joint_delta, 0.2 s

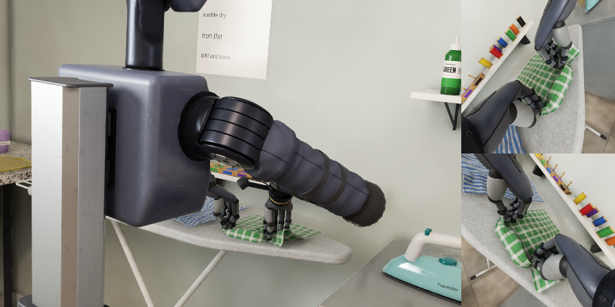R joints 62 22 -82 92 -137 56 -144, 546 29 895, 0 0 -100, 77 63 0, 0, tips 16 48 121, 24 58 126, 3 57 125, -12 52 121, -27 53 109. L joints 46 52 -69 113 32 -55 46, 512 166 893, 5 -2 -100, -93 37 -6, 0, tips 16 -51 119, 22 -58 124, 5 -55 123, -13 -56 122, -27 -58 110. Torso joints 760. Base. Camera -639 -814 1403, 75 63 -19, 66 -75 7

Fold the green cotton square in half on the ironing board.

R500499500497501499499500t504530481i495478489m501489495l500500500 L500499498497501500498500t504476485i498520492m500508497r500502500l500503500 B500500500
